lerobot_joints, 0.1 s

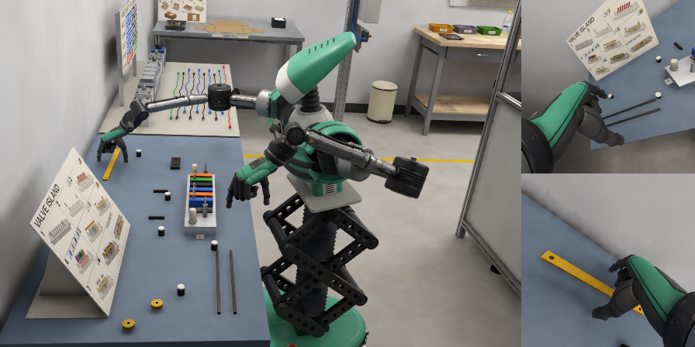R joints 97 43 -90 63 67 -56 40, 714 -321 25, 0 1 -100, 98 -22 0, 59, tips 15 -3 124, 15 97 126, 7 44 74, -10 40 66, -22 39 60. L joints 79 114 -43 123 103 -73 16, 380 424 222, 0 0 -100, -100 -1 0, 59, tips 15 3 125, 15 -97 125, 6 -44 74, -10 -40 66, -21 -39 59. Torso joints 212. Base. Camera 713 1592 897, -27 -86 -44, -96 26 7
{"right_j1.pos": 96.7, "right_j2.pos": 43.2, "right_j3.pos": -90.4, "right_j4.pos": 63.1, "right_j5.pos": 67.2, "right_j6.pos": -56.3, "right_j7.pos": 39.9, "right_grip.pos": 61, "right_thumb_x.pos": 15.5, "right_thumb_y.pos": -3.1, "right_thumb_z.pos": 124.3, "right_index_x.pos": 15.1, "right_index_y.pos": 97.3, "right_index_z.pos": 125.7, "right_middle_x.pos": 6.5, "right_middle_y.pos": 43.6, "right_middle_z.pos": 73.8, "right_ring_x.pos": -9.8, "right_ring_y.pos": 40.0, "right_ring_z.pos": 65.8, "right_little_x.pos": -21.7, "right_little_y.pos": 38.6, "right_little_z.pos": 59.8, "left_j1.pos": 78.7, "left_j2.pos": 113.8, "left_j3.pos": -43.0, "left_j4.pos": 122.6, "left_j5.pos": 102.6, "left_j6.pos": -72.7, "left_j7.pos": 16.3, "left_grip.pos": 62, "left_thumb_x.pos": 15.2, "left_thumb_y.pos": 3.4, "left_thumb_z.pos": 124.5, "left_index_x.pos": 14.8, "left_index_y.pos": -97.4, "left_index_z.pos": 125.4, "left_middle_x.pos": 6.3, "left_middle_y.pos": -43.9, "left_middle_z.pos": 74.2, "left_ring_x.pos": -10.1, "left_ring_y.pos": -40.2, "left_ring_z.pos": 66.1, "left_little_x.pos": -21.1, "left_little_y.pos": -39.3, "left_little_z.pos": 59.2, "t1.pos": 212.4, "forward.pos": 0.0, "left.pos": 0.0, "turn_left.pos": 0.0}

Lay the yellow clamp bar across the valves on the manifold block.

{"right_j1.pos": 96.9, "right_j2.pos": 43.2, "right_j3.pos": -91.3, "right_j4.pos": 63.3, "right_j5.pos": 67.1, "right_j6.pos": -55.6, "right_j7.pos": 40.6, "right_grip.pos": 61, "right_thumb_x.pos": 15.4, "right_thumb_y.pos": -3.4, "right_thumb_z.pos": 124.6, "right_index_x.pos": 15.1, "right_index_y.pos": 97.2, "right_index_z.pos": 125.7, "right_middle_x.pos": 6.5, "right_middle_y.pos": 44.0, "right_middle_z.pos": 73.6, "right_ring_x.pos": -9.8, "right_ring_y.pos": 40.0, "right_ring_z.pos": 65.8, "right_little_x.pos": -21.3, "right_little_y.pos": 38.5, "right_little_z.pos": 59.2, "left_j1.pos": 78.7, "left_j2.pos": 113.8, "left_j3.pos": -43.0, "left_j4.pos": 122.6, "left_j5.pos": 102.7, "left_j6.pos": -72.7, "left_j7.pos": 16.3, "left_grip.pos": 61, "left_thumb_x.pos": 15.4, "left_thumb_y.pos": 3.2, "left_thumb_z.pos": 124.7, "left_index_x.pos": 14.9, "left_index_y.pos": -97.5, "left_index_z.pos": 126.0, "left_middle_x.pos": 6.3, "left_middle_y.pos": -43.9, "left_middle_z.pos": 74.3, "left_ring_x.pos": -10.1, "left_ring_y.pos": -40.3, "left_ring_z.pos": 65.2, "left_little_x.pos": -20.8, "left_little_y.pos": -39.4, "left_little_z.pos": 59.4, "t1.pos": 212.5, "forward.pos": 0.1, "left.pos": 0.1, "turn_left.pos": 0.0}
